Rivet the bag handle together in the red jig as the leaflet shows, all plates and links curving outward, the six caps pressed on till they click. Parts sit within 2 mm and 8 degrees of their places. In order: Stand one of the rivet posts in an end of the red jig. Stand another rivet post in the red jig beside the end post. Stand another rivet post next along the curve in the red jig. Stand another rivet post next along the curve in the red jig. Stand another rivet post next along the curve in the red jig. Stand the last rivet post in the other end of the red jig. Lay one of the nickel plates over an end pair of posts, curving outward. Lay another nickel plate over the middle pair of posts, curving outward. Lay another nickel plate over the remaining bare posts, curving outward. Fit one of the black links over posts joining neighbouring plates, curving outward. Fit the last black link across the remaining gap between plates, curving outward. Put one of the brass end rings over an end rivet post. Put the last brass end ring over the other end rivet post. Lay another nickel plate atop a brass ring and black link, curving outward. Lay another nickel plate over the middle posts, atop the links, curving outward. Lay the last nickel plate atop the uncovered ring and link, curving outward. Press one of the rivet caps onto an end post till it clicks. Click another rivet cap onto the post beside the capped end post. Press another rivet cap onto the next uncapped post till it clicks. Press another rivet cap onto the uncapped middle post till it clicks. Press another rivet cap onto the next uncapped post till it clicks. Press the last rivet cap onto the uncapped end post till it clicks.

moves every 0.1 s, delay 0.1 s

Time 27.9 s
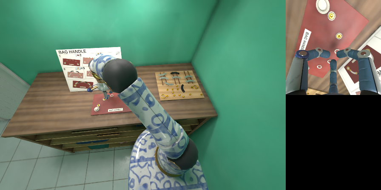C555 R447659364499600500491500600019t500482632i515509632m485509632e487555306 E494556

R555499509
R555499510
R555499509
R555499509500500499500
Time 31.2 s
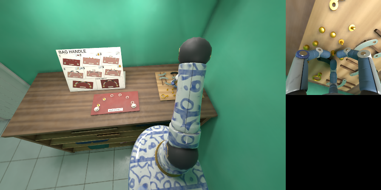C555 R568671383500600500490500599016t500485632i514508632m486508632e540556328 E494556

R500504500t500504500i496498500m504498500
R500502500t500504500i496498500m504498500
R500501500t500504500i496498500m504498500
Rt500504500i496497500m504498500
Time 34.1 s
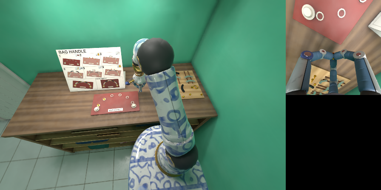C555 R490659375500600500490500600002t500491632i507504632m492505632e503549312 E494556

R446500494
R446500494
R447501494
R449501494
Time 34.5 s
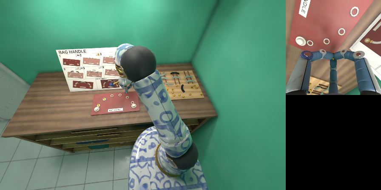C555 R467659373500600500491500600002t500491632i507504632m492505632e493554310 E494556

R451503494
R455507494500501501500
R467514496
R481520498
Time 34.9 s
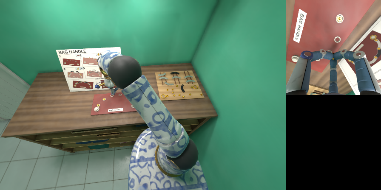C555 R447662370500600500491500600002t500491632i507504632m492505632e484561311 E494556

R492518499
R498512499
R500506500
R501503500
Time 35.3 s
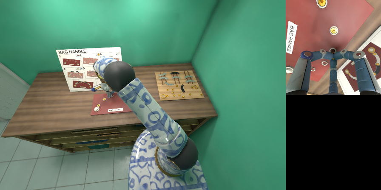C555 R443668370500600500491500600002t500491632i507504632m492505632e482565312 E494556

hold
R500500500
R500500500
hold
hold
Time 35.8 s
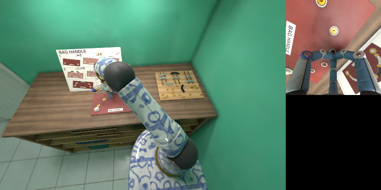C555 R443669370500600500491500600002t500491632i507504632m492505632e482565312 E494556

R500503499
R499506499
R499507499
R500506499
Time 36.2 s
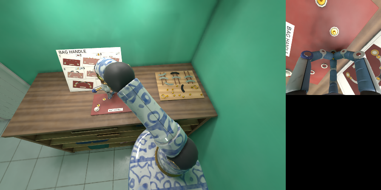C555 R443671370500600500491500600002t500491632i507504632m492505632e481566312 E494556

R501505499
R500503500
R500502500
hold
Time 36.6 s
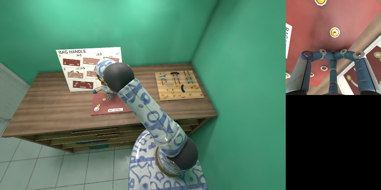C555 R443673370500600500491500600002t500491632i507504632m492505631e481567313 E494556

R500500500
hold
R500499500
R500496500
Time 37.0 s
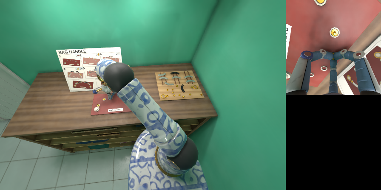C555 R443673370500600500491500600002t500491632i507504632m492505631e481566313 E494556

R500492500
R500493499
R499497499
R499500499
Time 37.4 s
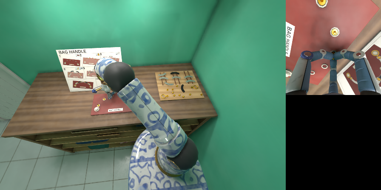C555 R443670369500600500491500600002t500491632i507504632m492505631e482565312 E494556

Rt500503498i497497498m503498499
hold
hold
R501500500
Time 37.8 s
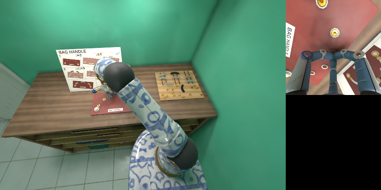C555 R443671369500600500491500600002t500491632i508504632m492505632e481565312 E494556

Rm504498497
R501502501
R501504501
R500505500
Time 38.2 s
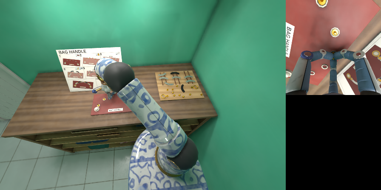C555 R443672369500600500491500600002t500491632i508504632m492505632e481566313 E494556

R500504499
hold
hold
R500501500
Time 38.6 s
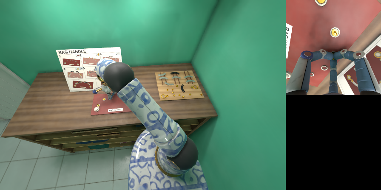C555 R443672369500600500491500600002t500492631i508504632m492505632e481566313 E494556

R501501501
hold
hold
R500500500
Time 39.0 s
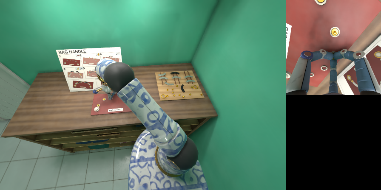C555 R443673370500600500491500600002t500491631i508504632m492505632e481566313 E494556

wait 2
Rt500501499i498499499m502499499
Rt500500499i499500500m501500500
Rt500499500i501500500m499500500
Rt500498500i502501500m498501500
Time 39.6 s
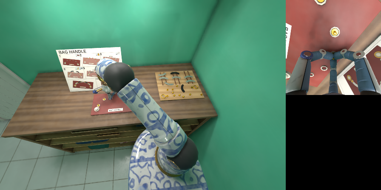C555 R443673370500600500491500600004t500490632i508505632m491505632e481566313 E494556

Rt500498500i502501500
Rt500497500i503502500m497502500
Rt500496500i504503500m496502500
Rt500496501
hold
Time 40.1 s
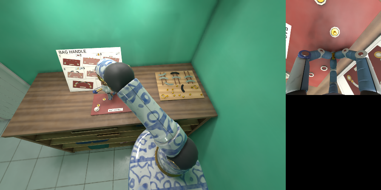C555 R443673370500600500491500600013t500486632i512507632m487507632e481566313 E494556

Rm499501501
R500496500i501500500
R500488500
R503479500t500498500i502501500m498501500
R509472501
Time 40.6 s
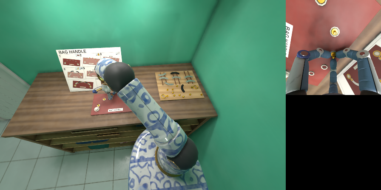C555 R444669370500600500491500600016t500484632i514508632m486508633e483564312 E494556

R521474503t500498500
R535482504
R546490506500500500500
R552495507e521483499
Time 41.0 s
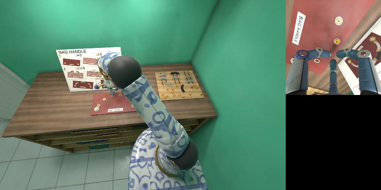C555 R455660371499600500491500600019t500482633i515509632m485509633e491555310 E494556

R554498507
R555499507
R557499507
R557499507500499499500
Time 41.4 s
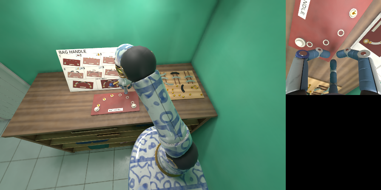C555 R478660374499600501491499600020t500482633i515509632m485509633e501549311 E494556

R556499507
R556500507
R557500508
R556500507
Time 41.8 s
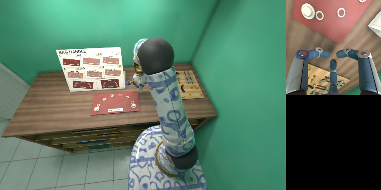C555 R502660376499600501490499600020t500482633i515509632m485509633e512546313 E494556

R556500507
R556499507
R556500507
R555501507
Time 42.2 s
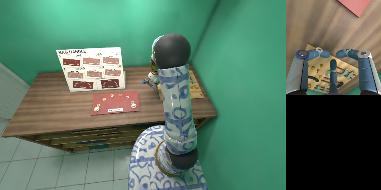C555 R527660379499600501490499600020t500482633i515509632m485509633e523546317 E494556

R550502507
R542503505
R528506503
R513509501
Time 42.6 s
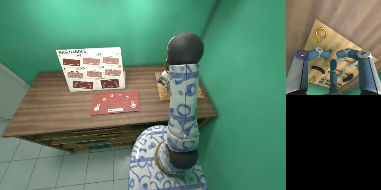C555 R547661381499600500490500600020t500482633i515509632m485509633e530548320 E494556

R503509500e498505505
R500505500e496504503
R500502500
hold
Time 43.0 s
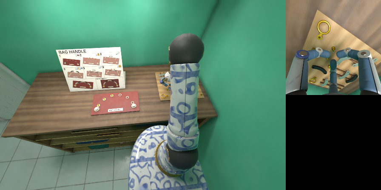C555 R549663381500600500490500600020t500482633i515509632m485509633e530549322 E494556

R500500500
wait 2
R500505500
R500510500
R500515500
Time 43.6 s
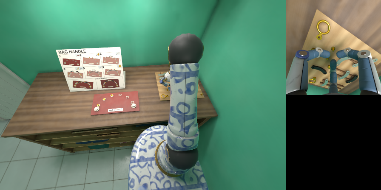C555 R549665382500600501490499600020t500482633i515509632m485509633e530550323 E494556

R500517500t500503500i498499500m502499500
R500515500t500505500i496498500m504498500
R500509500t500505500
R500505500t500505500i496497500m504498500
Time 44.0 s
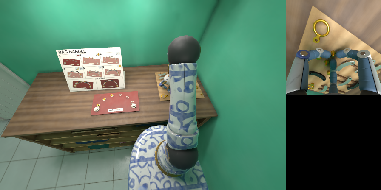C555 R549672381500600500490500600014t500486633i513508633m487508633e530553326 E494556

Rt500504500i496497500m504497500
Rt500504500i496497500m504497500
Rt500504500i496498500m504497500
R500500500t500505500i495498500m505498500
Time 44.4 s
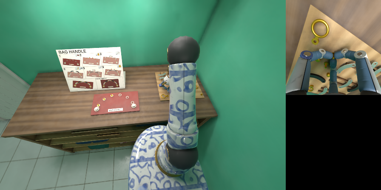C555 R549672382500600501490499600004t500490633i509505633m491505633e530553326 E494556

Rt500501499i498499498m503499498
Rt500502497i495497495m505497495
Rt500503496i495497494m506497494
R500499500i495497496
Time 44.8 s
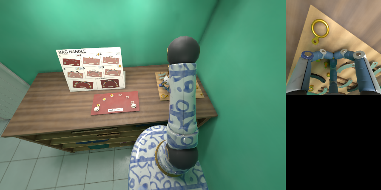C555 R548672382500600501490499600002t500491632i508504632m492504632e530553326 E494556

R500492500t500503498m505498497
R500485500
R498479500i495498497
R494477499
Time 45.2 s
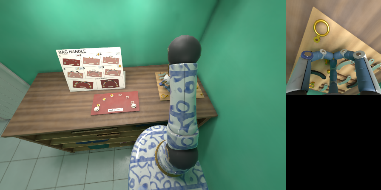C555 R548667382500600501490499600002t500491632i508504632m492504632e530551323 E494556

R482479498
R470484496
R460490495
R453494494
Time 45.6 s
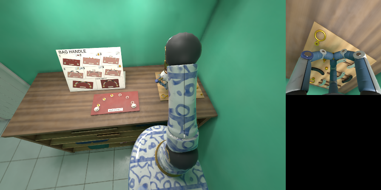C555 R537660380500600501490499600002t500491632i508504632m492504632e525547318 E494556

R449497493
R447499493
R446500493
R446501493
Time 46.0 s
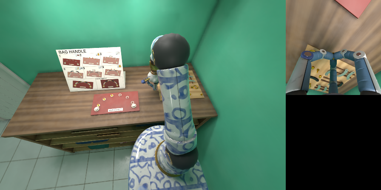C555 R514659378500600501490499600002t500492632i508504632m492504632e515546314 E494556

R447500493
R447500493
R446500493
R446500493e474507495
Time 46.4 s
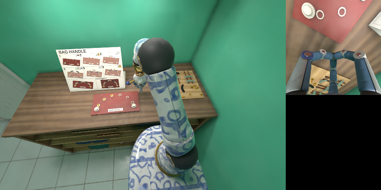C555 R491659375500600500490500600002t500492632i508504632m492504632e506548312 E494556

R447500493e474509495
R448501493
R451503494
R456506494
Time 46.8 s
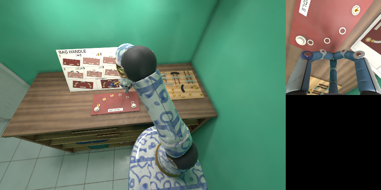C555 R468660372500600500490500600002t500492632i508504632m492504632e495552310 E494556

R467513496
R479519497
R491517498
R497512499
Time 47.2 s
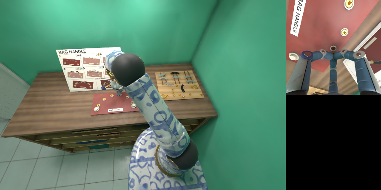C555 R458667371500600500490500600002t500492632i508504632m492504632e489558312 E494556

R500506500
R501503500
R501501500
hold
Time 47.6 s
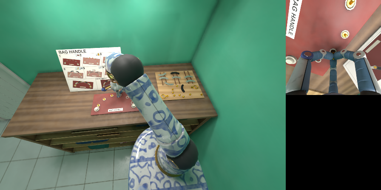C555 R458668371500600501490499600002t500492632i508504632m492504632e489559312 E494556

hold
R501505500m505497496
R501509499
R501509499
R501506500
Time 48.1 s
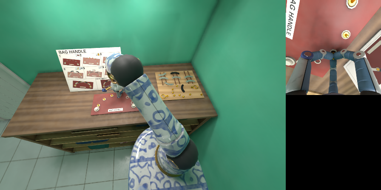C555 R458671371500600501490499600002t500491632i508504632m492504632e488560313 E494556

R501505500
R500504500
R500503500500501500500
hold
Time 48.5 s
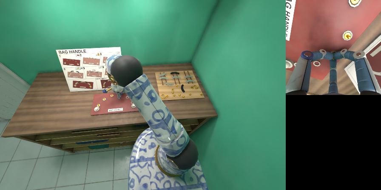C555 R459673371500600501490499600002t500492632i508504632m492504632e488561314 E494556

hold
Rt500502499i497498498m503498498
Rt500501499i499499499m501499499
Rt500499500i501500500m499500500
Rt500499500i501501500m499501500
Rt500498500i502501500m499501500
Rt500497500i502502500m498502500
Rt500495500i504503500m496503500
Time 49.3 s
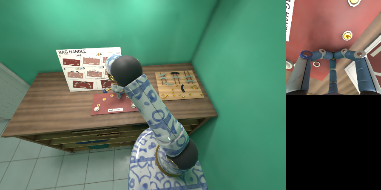C555 R459673371500600501491499600006t500489632i510505632m490505632e488561314 E494556

hold
Rt500497501i503502501m497502501
hold
R500498500
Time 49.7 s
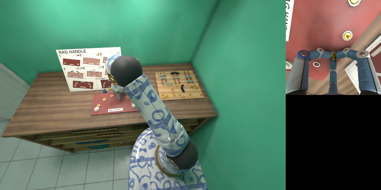C555 R459673371500600501491499600015t500485632i513508632m487507632e488561314 E494556

R500492500
R501484500t500497500i502501500m498501500
R505476500500499500500
R511472501t500498500m498501500
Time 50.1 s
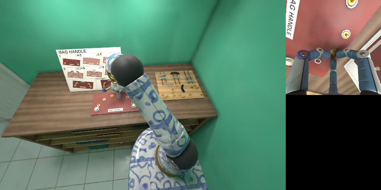C555 R459667371500600501491499600018t500482633i515508633m485508633e490557312 E494556

R524477504500498500500m499501500
R537485505500496500500
R547492506499494500500
R551496506499494499500
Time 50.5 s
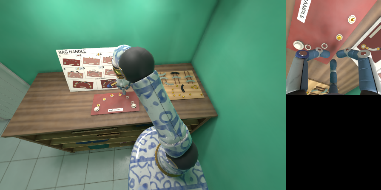C555 R474660373499600501485499599020t500482633i515509633m484509633e499550311 E494556

R553498507500493499500
R554499507500493500500
R555499507500493500500
R554500507500493499500e521496505
